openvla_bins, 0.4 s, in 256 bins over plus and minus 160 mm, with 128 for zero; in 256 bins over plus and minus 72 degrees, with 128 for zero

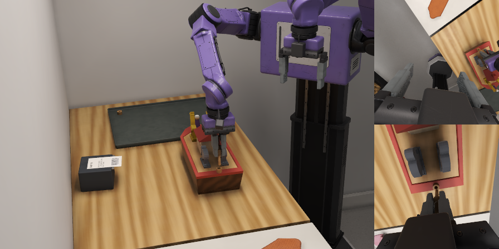R 100 85 1683, 5 91 40, 98 -12 15, 13. L 310 -119 1448, 4 91 41, -84 -18 51, 94. Base. Camera 1739, -4 -91 -41

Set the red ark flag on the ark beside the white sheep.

128 138 134 131 127 129 0 128 128 128 128 128 128 255 128 128 128
